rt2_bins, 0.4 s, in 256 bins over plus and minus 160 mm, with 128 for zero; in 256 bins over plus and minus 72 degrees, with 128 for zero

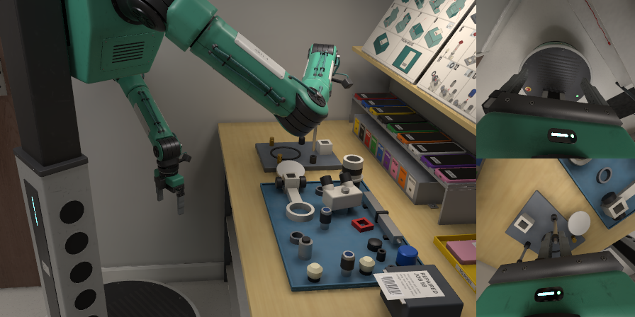R 613 -280 963, -2 0 -100, -95 -32 2, 15. L 269 46 652, 0 0 -100, 0 -100 0, 110. Base. Camera -518 -1132 1494, 62 66 -43, 73 -68 2

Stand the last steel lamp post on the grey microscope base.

0 129 128 126 128 128 128 255 128 128 128 128 128 128 0 128 128 128
